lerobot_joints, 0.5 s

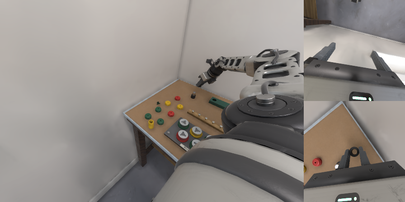R joints 61 91 -90 48 -53 43 -34, 329 -772 852, 45 -20 -87, -39 -92 1, 28. L joints 134 35 -113 86 124 -97 46, 450 187 1143, 0 0 -100, 0 100 0, 110. Torso joints 382. Base. Head -46 40. Camera 99 -61 1265, 53 -55 -64, -72 -70 0
{"right_j1.pos": 61.3, "right_j2.pos": 91.1, "right_j3.pos": -90.3, "right_j4.pos": 48.1, "right_j5.pos": -52.6, "right_j6.pos": 43.0, "right_j7.pos": -33.7, "right_grip.pos": 25, "left_j1.pos": 133.6, "left_j2.pos": 35.3, "left_j3.pos": -112.8, "left_j4.pos": 86.0, "left_j5.pos": 124.0, "left_j6.pos": -97.2, "left_j7.pos": 45.8, "left_grip.pos": 100, "t1.pos": 382.1, "forward.pos": 0.0, "left.pos": 0.0, "turn_left.pos": 0.0, "pan.pos": -45.8, "tilt.pos": 40.1}

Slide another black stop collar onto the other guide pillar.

{"right_j1.pos": 64.8, "right_j2.pos": 103.4, "right_j3.pos": -72.0, "right_j4.pos": 73.4, "right_j5.pos": -79.1, "right_j6.pos": 56.0, "right_j7.pos": -7.9, "right_grip.pos": 0, "left_j1.pos": 133.6, "left_j2.pos": 35.3, "left_j3.pos": -112.8, "left_j4.pos": 86.0, "left_j5.pos": 124.0, "left_j6.pos": -97.2, "left_j7.pos": 45.8, "left_grip.pos": 100, "t1.pos": 382.1, "forward.pos": -0.2, "left.pos": 0.0, "turn_left.pos": 0.0, "pan.pos": -45.8, "tilt.pos": 40.1}
